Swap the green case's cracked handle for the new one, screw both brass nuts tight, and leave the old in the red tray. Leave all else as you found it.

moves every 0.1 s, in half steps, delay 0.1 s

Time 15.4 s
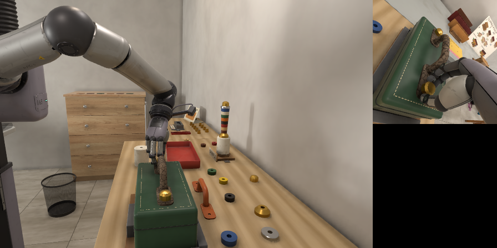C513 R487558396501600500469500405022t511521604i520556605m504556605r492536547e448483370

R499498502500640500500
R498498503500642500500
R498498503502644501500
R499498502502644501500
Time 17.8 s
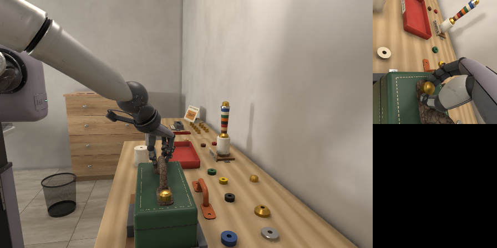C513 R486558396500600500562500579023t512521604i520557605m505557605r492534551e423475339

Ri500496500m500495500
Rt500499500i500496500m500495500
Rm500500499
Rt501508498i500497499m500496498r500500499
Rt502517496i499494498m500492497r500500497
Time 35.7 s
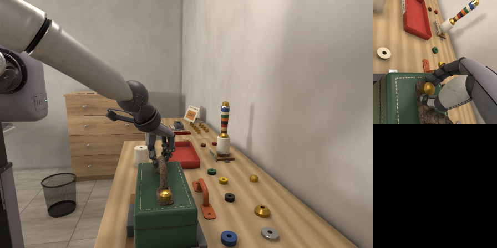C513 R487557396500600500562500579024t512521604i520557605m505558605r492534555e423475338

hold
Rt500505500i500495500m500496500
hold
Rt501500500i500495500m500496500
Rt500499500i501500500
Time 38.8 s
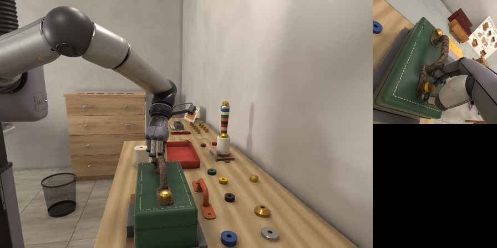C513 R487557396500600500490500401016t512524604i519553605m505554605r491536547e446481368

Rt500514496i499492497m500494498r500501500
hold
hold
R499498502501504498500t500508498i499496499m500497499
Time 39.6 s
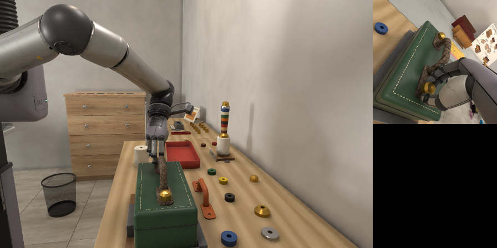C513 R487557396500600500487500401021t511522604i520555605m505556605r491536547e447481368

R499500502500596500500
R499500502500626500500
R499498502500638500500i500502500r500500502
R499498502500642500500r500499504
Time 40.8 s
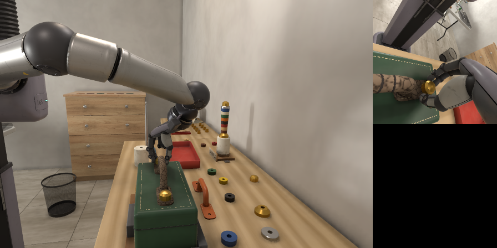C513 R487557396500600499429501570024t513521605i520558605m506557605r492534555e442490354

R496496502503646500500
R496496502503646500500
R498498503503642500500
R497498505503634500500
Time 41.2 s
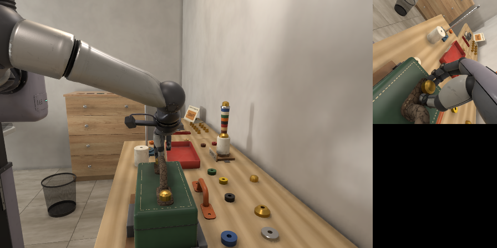C513 R487557396500600499502501600025t513521605i520558605m506558605r492534555e429487339

R498498506503626500500
R498496506503600500500
R498494506504562498500
R498496503503530500500
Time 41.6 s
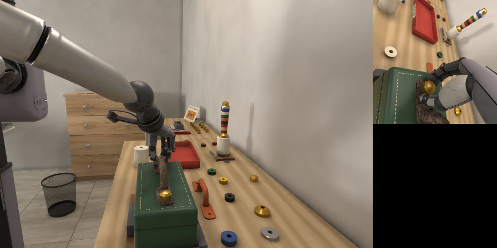C513 R487557396500600499558501582024t513521605i520558605m506557605r492534555e423478337

hold
hold
R499498502
hold
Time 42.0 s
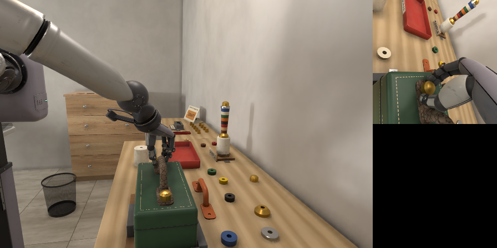C513 R486557396500600500562500579024t513521605i520558605m506557605r492534555e423477338

Rt500504500i500495500m500496500
Rt500505500m500495500
Rt500505500i500494500m500495500
Rt500501500i500499500m500499500
Rt500509497i499496498m499496498r500500499
Rt501517494i499492497m499492496r500500497
R499500502500494500500t502522492i498489496m499490495
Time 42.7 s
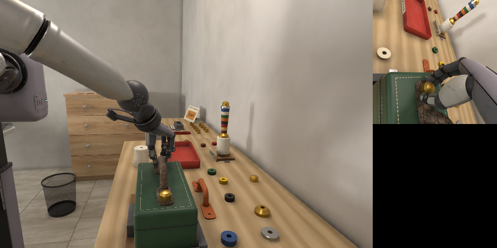C513 R486557396500600500562500579018t513523604i520554605m505554605r492534555e423476338

R500498503498464499500
R500498503498428499500r500500498
R500498500500394500500m500491497r500500498
R500498500502372501500r500500498
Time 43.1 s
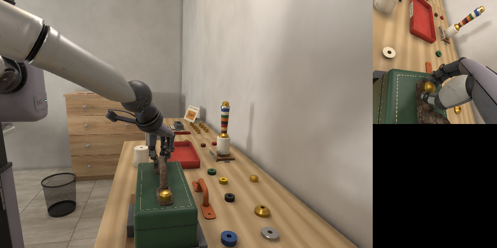C513 R486557396500600498542501591016t513524604i519553605m504553604r492534552e425485336

R499498502504360501500
R499498502504354501500t500519493i499488496r500500498
R498498503504350501500
R498498503503350500500
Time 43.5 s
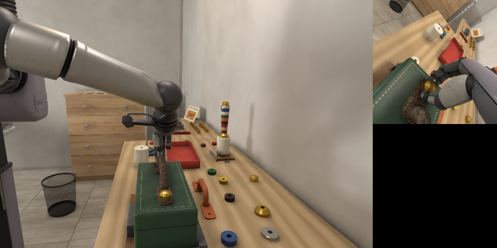C513 R487557396500600499468501595016t513525604i520554605m505554605r492534549e436490346

R498498503502350501500m500490496r500501498
R498498503500352500500
R498498503499352502500
R498498503500352500500
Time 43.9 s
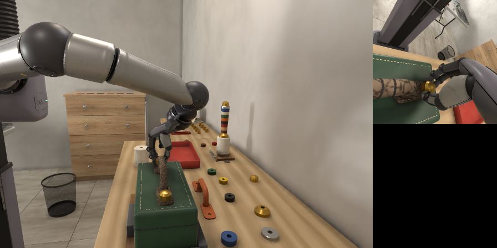C513 R487557396501600500408500539016t513525604i521553605m505554605r492535547e447492362

R498498503498352499500r500501499
R499498502498352499500
R498498503498350499500e501460533
R499496502498350499500
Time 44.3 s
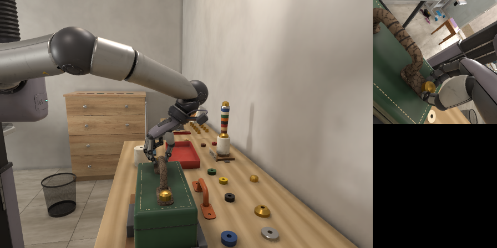C513 R487557396500600501409501459016t513525604i521553605m505554605r492536546e449489371

R499498502498352499500e488446504
R499498502497352500500
R499498502499376502500
R499498502499420502500
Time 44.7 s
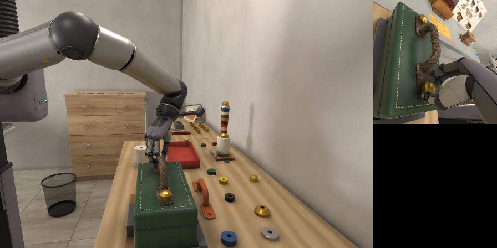C513 R487557396500600500469500405016t512525604i521553605m505554605r492536546e447481370

hold
hold
hold
hold
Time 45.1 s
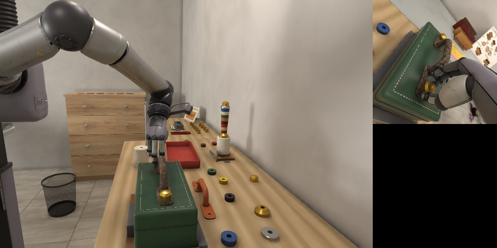C513 R487557396500600500493500400016t512525604i521553605m505554605r492536546e446479369

R497498500501504498500t501515496i498492498m500493497
R497498500501508498500t500505499i499497499m500497499
R499498502500512500500t500499500i500501500m500501500
R499498502500522500500t500499500i500502500m500502500
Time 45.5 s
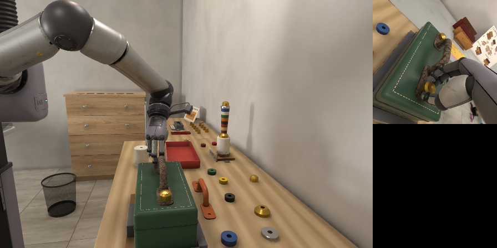C513 R487557396500600500491500400017t512523604i520553605m505554605r492536546e446479369

R498498503500558500500t500498500i500503500m500503500
R499498502500596500500i500502500
R499498502500626500500
R499498502500638500500
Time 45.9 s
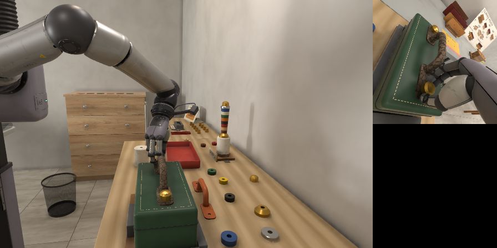C513 R487557396500600500457500410023t512521604i520556605m505557605r492536546e448483372

R498498503499642502500t501500500i500501500r500499502
R496498502499644502500r500499504
R497498500502644501500r500499504
R499498502500644500500r500499505
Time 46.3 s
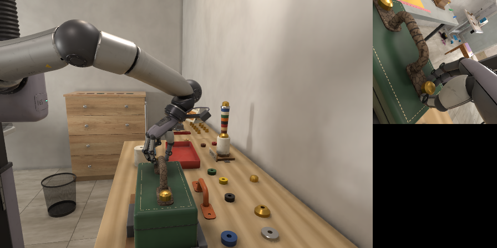C513 R487557396500600500406500467023t512521604i520557605m505557605r492535549e449488370

R497498500500644500500r500499504
R499498502499644502500m501501500r500499504
R497496500502644501500
R497496500502644501500
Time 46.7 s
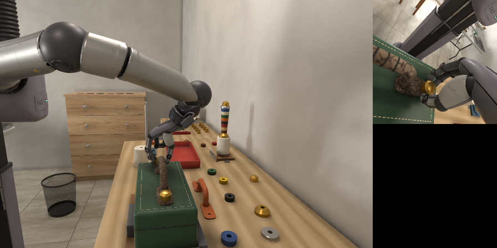C513 R487557396501600499411501546024t512521604i520557605m505558605r492534554e444489359

R497496500502646501500
R496496502502646501500
R498498503502644501500
R498498503501644498500i499500500
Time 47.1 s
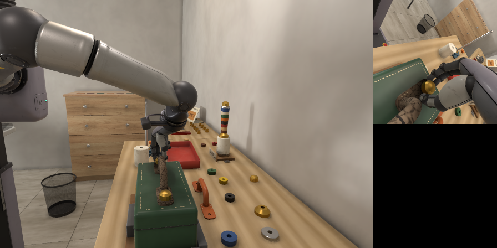C513 R487557396500600499472501596024t512521604i521557605m506558605r492533555e433486343

R497498505501644498500
R497496508504636498500
R498494506506600499500
hold
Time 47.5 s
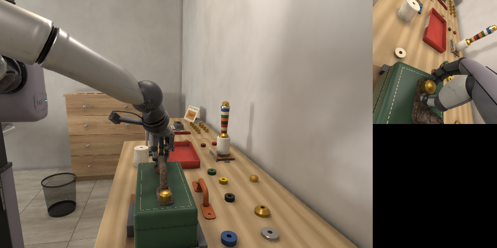C513 R486557396500600498548502588024t512521604i520558605m506558605r492533555e424476339

hold
hold
hold
hold
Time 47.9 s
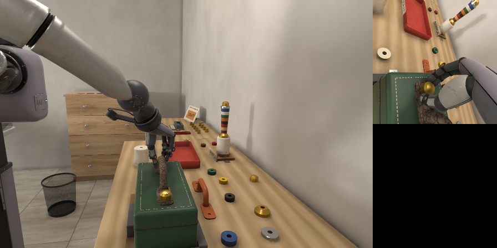C513 R487557396500600500561500579024t512521604i520558605m506558605r492533555e424473340

Rt500505500i500495500m500495500
hold
Rt501500500i500495500m500495500
Rt500502500i500499500m500499500
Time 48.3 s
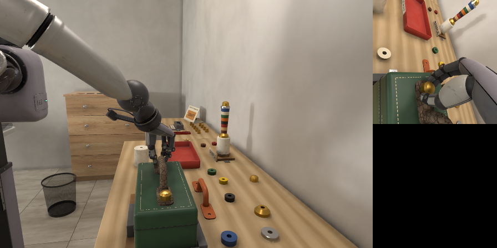C513 R487557396500600500561500579020t513522605i520554606m506554606r492533555e424473340

Rt501510497i500496498m499496498
Rt501519494i499493497m499493496r500500498
Rt502523492i499490497m499491496
Rr500500497
R499498504498478499500i498490497
R499498504498436499500r500500498
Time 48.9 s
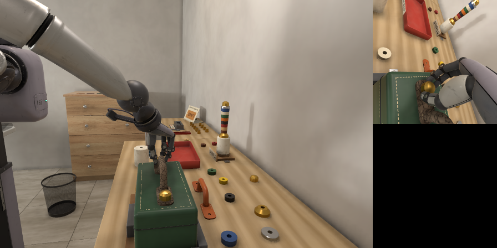C513 R486557396500600500561500579016t513524604i521553605m504553605r492533552e424473340

R499498502500394500500r500500498
R500498500502368501500
R500498500503356500500r500500498
R499498502504352501500
